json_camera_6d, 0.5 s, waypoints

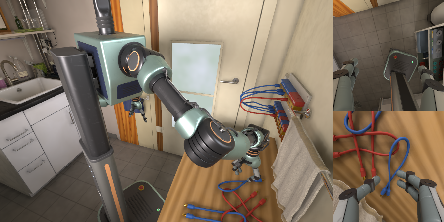R 351 290 757, 5 85 53, -57 -41 71, 36, tips 0 -27 145, 12 26 146, -12 26 146. L -215 49 1272, 2 86 51, 81 29 -51, 126, tips 0 75 145, 12 -74 147, -12 -74 147. Base. Camera 1523, -2 -86 -51
{"right": {"position": [0.351, 0.290, 0.757], "rotation": [-0.817, 0.338, -0.467, -0.574, -0.407, 0.711], "gripper": 0.036, "thumb": [0.000, -0.027, 0.145], "index": [0.012, 0.026, 0.146], "middle": [-0.012, 0.026, 0.146]}, "left": {"position": [-0.215, 0.049, 1.272], "rotation": [0.586, -0.426, 0.689, 0.810, 0.285, -0.512], "gripper": 0.126, "thumb": [0.000, 0.075, 0.145], "index": [0.012, -0.074, 0.147], "middle": [-0.012, -0.074, 0.147]}, "base": [0.000, 0.000, 0.000]}

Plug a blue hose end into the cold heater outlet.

{"right": {"position": [0.355, 0.290, 0.760], "rotation": [-0.818, 0.333, -0.470, -0.574, -0.405, 0.712], "gripper": 0.036, "thumb": [0.000, -0.027, 0.145], "index": [0.012, 0.026, 0.146], "middle": [-0.012, 0.027, 0.146]}, "left": {"position": [-0.211, 0.049, 1.274], "rotation": [0.586, -0.422, 0.692, 0.810, 0.286, -0.512], "gripper": 0.126, "thumb": [0.000, 0.075, 0.145], "index": [0.012, -0.074, 0.147], "middle": [-0.012, -0.074, 0.147]}, "base": [0.002, 0.000, 0.002]}
